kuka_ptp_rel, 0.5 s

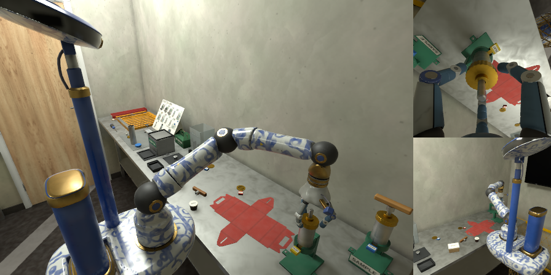R joints 4 61 -82 72 60 92 173, 472 -356 224, -1 0 -100, -39 92 0, 65, tips 0 -41 146, 35 20 147, -35 20 146. Torso joints 578. Base. Camera -135 -626 789, 53 75 -40, 81 -58 -2

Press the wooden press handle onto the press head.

PTP_REL {A1 1.47, A2 1.41, A3 -7.66, A4 -5.50, A5 4.25, A6 8.39, A7 0.14}
GRIP(69.7)
SET_thumb({thumb_x 0.0, thumb_y -2.1, thumb_z 0.0})
SET_index({index_x 1.7, index_y 1.2, index_z 0.0})
SET_middle({middle_x -2.3, middle_y 1.3, middle_z 0.0})
